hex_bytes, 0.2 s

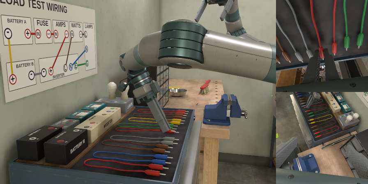R 348 -83 1369, -46 76 -45, -69 0 72, 128. L 92 311 906, 45 88 -16, 33 1 95, 11. Base. Camera 344, 0 20 98, 100 1 0

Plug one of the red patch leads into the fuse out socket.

8008008008008008000008947BE69E7D89A1790FFF800800800
